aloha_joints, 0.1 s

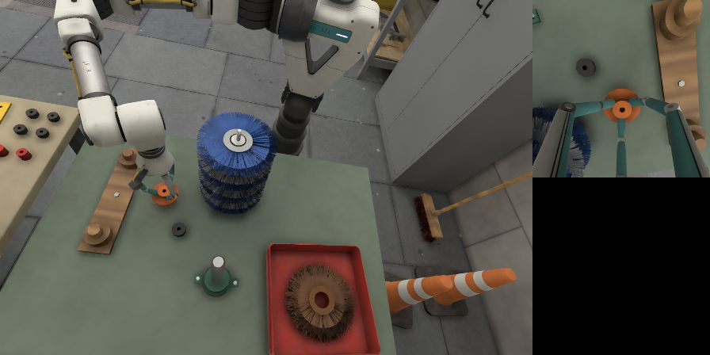R joints 96 71 -103 108 -94 78 -18, 459 -322 57, 0 0 -100, -56 -83 0, 29, tips 0 -20 199, 19 11 199, -19 11 199. Torso joints 286. Base. Camera 785 -73 782, -54 3 -84, -22 96 17
[1.667, 1.242, -1.796, 1.890, -1.645, 1.361, -0.316, 0.17, 0.000, -0.020, 0.199, 0.019, 0.011, 0.199, -0.019, 0.011, 0.199, 0.286, 0.000, 0.000, 0.000]

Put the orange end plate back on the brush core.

[1.755, 1.251, -1.724, 1.940, -1.572, 1.502, -0.285, 0.08, 0.000, -0.009, 0.196, 0.003, 0.002, 0.193, -0.003, 0.003, 0.194, 0.286, 0.000, 0.000, 0.000]
